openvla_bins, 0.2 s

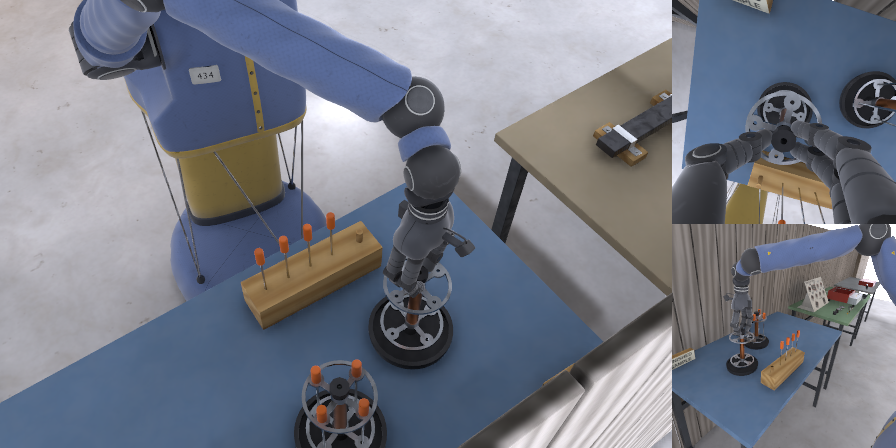R 142 82 1180, 3 59 81, -69 59 -41, 22, tips 0 -26 176, 15 18 178, -15 19 178. Base. Camera 1214, -1 -60 -80

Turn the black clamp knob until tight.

128 128 128 130 176 194 13 128 128 128 128 128 128 128 128 128 128 128 128
